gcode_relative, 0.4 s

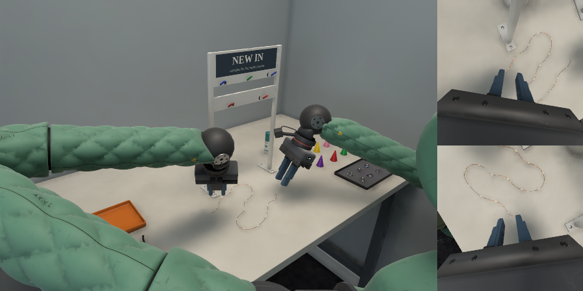R 662 133 72, -11 39 -91, 93 35 3, 25. L 581 332 78, 43 1 -90, 4 -100 1, 25. Camera -135 290 570, 90 5 -43, 5 -100 0

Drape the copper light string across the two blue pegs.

T1 G91 G1 X-2.3 Y4.5 Z-8.8 A-2.6 B0.6 C2.2 S24.9
T2 G91 G1 X3.5 Y-0.7 Z-14.4 A0.5 B2.8 C2.2 S25.0
